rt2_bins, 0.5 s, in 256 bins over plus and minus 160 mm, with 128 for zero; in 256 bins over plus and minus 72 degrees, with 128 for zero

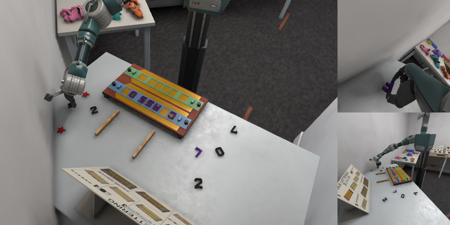R 501 -499 -1, 0 0 -100, -64 -77 0, 23, tips 15 21 124, 15 73 125, 7 45 63, -10 42 57, -22 41 51. Base. Camera 1121 36 886, -60 -8 -79, -21 98 6

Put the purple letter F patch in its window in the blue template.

0 127 129 167 128 128 128 234 128 128 128 128 128 128 128 128 128 128 129 127 128 128 128 128 128 128
